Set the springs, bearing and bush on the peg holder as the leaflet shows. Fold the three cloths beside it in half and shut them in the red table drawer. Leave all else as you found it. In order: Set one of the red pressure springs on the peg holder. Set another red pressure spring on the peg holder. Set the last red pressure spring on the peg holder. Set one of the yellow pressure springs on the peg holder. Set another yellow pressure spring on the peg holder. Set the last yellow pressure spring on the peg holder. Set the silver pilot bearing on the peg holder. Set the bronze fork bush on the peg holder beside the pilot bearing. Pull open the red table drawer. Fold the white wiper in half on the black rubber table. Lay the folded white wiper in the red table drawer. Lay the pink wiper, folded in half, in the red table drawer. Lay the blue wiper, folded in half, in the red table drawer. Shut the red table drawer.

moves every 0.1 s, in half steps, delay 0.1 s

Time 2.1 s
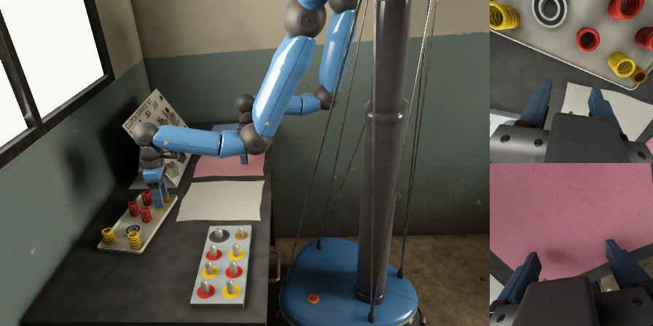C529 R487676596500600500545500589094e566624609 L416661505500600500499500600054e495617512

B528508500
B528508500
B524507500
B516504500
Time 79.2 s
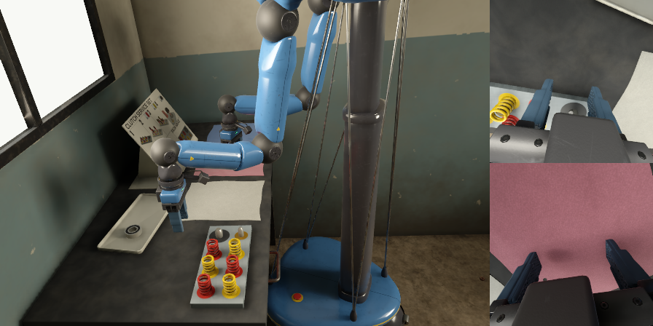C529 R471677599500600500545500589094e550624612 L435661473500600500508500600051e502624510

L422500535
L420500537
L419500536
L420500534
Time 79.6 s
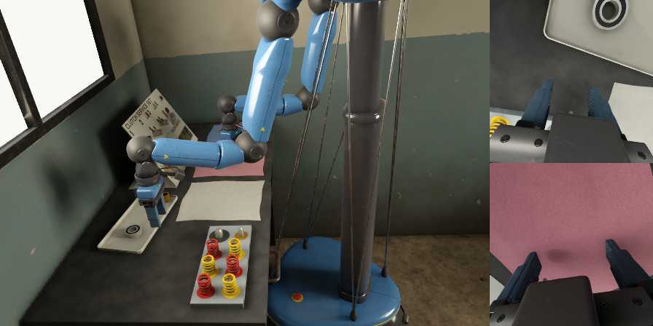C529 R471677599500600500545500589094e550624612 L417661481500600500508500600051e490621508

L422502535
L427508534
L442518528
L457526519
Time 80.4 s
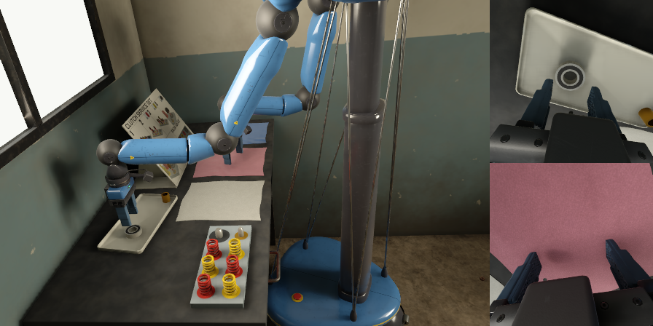C529 R471677599500600500545500589094e550624612 L393667492500600500508500600051e471612509

hold
L501504498500502500518
L501508498
L502512497500500500500
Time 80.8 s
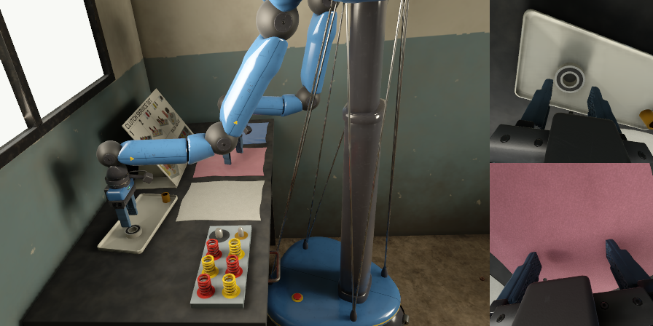C529 R471677599500600500545500589094e550624612 L393668492500600500509500600051e471612509

L502518497
L503522500
L501526498
L501528498
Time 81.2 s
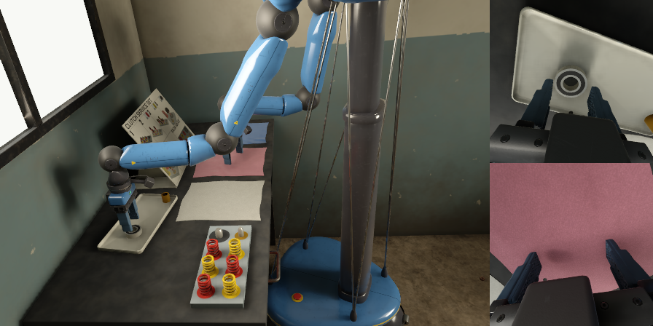C529 R471677599500600500545500589094e550624612 L393673492500600500509500600051e471612508

L500526500
L500522500
L500518500
L500512500
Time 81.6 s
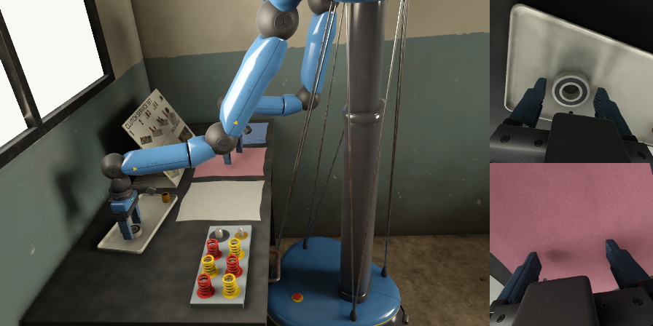C529 R471677599500600500545500589094e550624612 L393678491500600500509500600069e471612508

L500506500
L500502500
hold
hold
L502500501500500500493
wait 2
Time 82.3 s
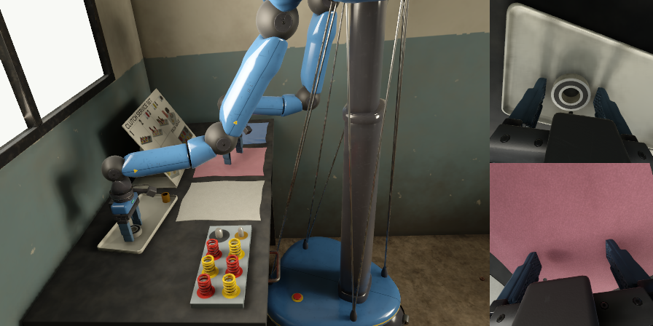C529 R471677599500600500545500589094e550624612 L393680491500600500509500600069e471612508

hold
L500498500500500500493
hold
L500500500500500500493
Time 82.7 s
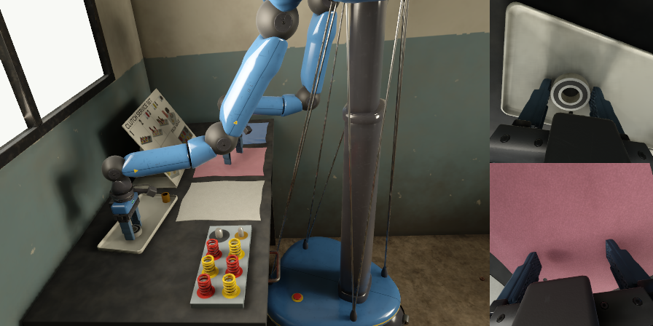C529 R471677599500600500545500589094e550624612 L393680492500600500509500600055e471612508

L500500500
L500500500500500500493
hold
hold
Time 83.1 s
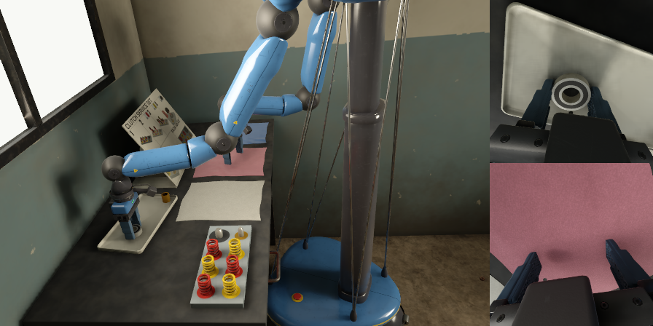C529 R471677599500600500545500589094e550624612 L393680492500600500509500600051e471612508

L500500500500500500504
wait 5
L500488500
L500472500
L500454500
L503440500
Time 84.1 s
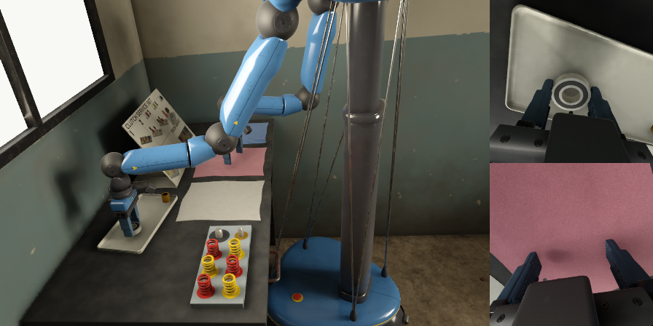C529 R471677599500600500545500589094e550624612 L393676492500600500509500600051e471612508

L515438496
L532446493
L556468486
L579490482
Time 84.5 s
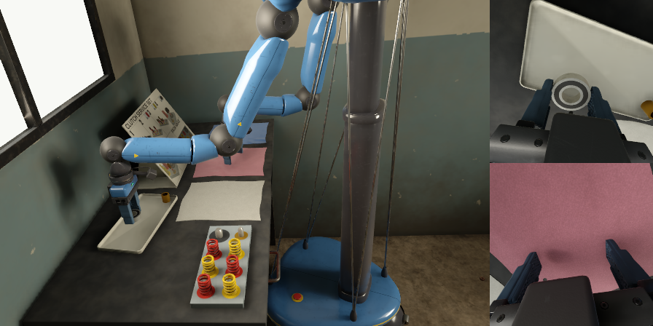C529 R471677599500600500545500589094e550624612 L398663490500600500509500600051e474614508

L587500480
L590500480
L589500481
L586502482
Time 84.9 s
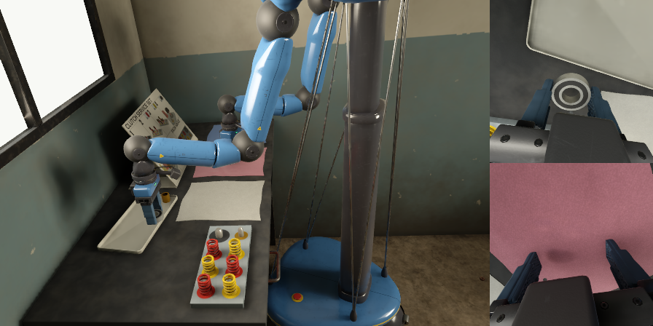C529 R471677599500600500545500589094e550624612 L417663486500600500509500600051e490621510

L587502480
L585500479
L587500480
L587500480
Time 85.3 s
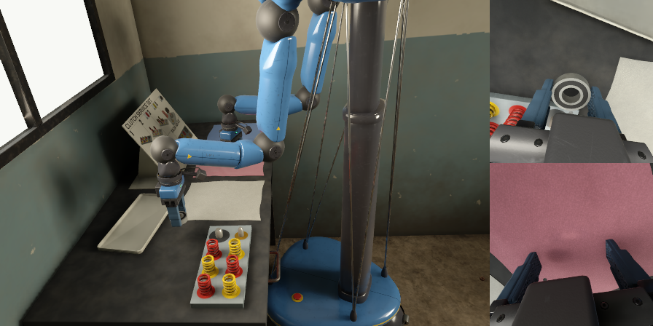C529 R471677599500600500545500589094e550624612 L436663482500600500509500600051e505624513

L587500480
L584502481
L572508484
L558512487
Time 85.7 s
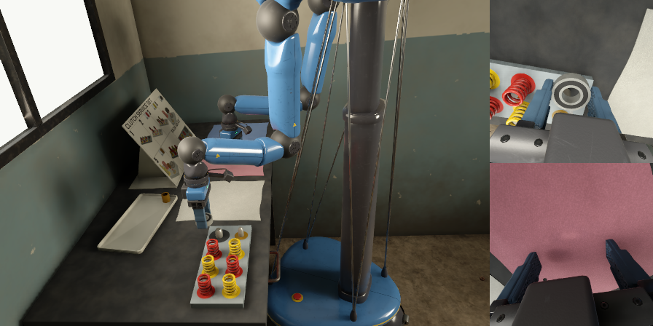C529 R471677599500600500545500589094e550624612 L455664477500600500509500600051e519625519

L538510490
L523508494
L511504498
hold
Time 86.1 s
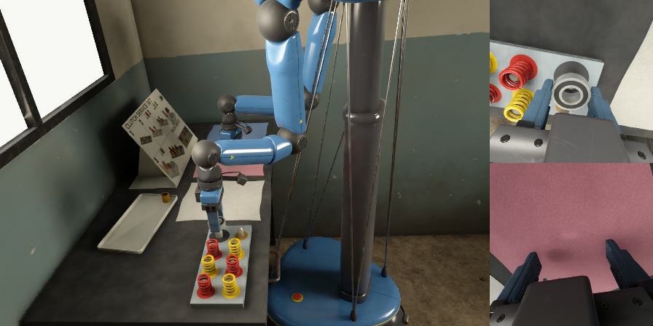C529 R471677599500600500545500589094e550624612 L463666476500600500509500600051e524625524

hold
L500500500
L501502498
L501506498
L500508500
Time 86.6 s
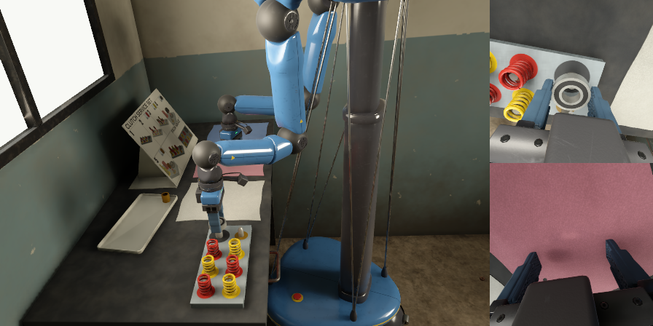C529 R471677599500600500545500589094e550624612 L463667475500600500509500600051e524625524

L500510500
L500510500
L500510500
L502510501
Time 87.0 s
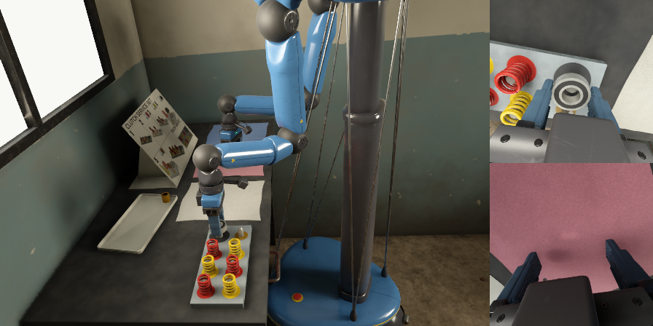C529 R471677599500600500545500589094e550624612 L463669475500600500509500600051e525625524

L502510501
L500510500
L500508500
L500508500
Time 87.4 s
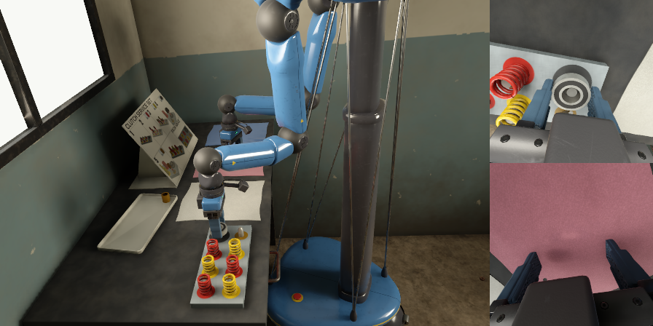C529 R471677599500600500545500589094e550624612 L463672475500600500509500600051e525625525

L500510500
L500510500
L500510500
L502510501
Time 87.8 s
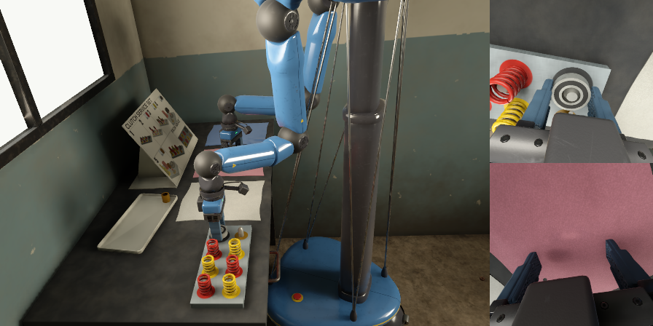C529 R471677599500600500545500589094e550624612 L463674475500600500509500600051e525625525

L502510501
L500510500
L500506500
L500498500
